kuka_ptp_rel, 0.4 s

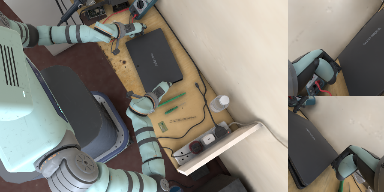R joints 35 41 -73 106 -5 -71 110, 450 -104 25, 40 7 -91, 90 16 41, 0, tips 18 37 68, 15 40 104, 5 37 62. L joints 8 18 -26 100 0 -45 45, 493 146 25, 40 -6 -92, -90 16 -40, 0, tips 18 -37 67, 15 -37 104, 5 -37 62. Torso joints 286. Base. Camera 226 -293 1242, 10 16 -98, 85 -53 0

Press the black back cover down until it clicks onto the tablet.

R: PTP_REL {A1 -0.14, A2 0.02, A3 -0.05, A4 -0.34, A5 -0.41, A6 0.41, A7 0.13}
R: SET_index({index_x 0.0, index_y 0.8, index_z 0.9})
L: PTP_REL {A1 0.35, A2 -0.25, A3 -0.01, A4 -0.52, A5 -0.12, A6 0.11, A7 -0.01}
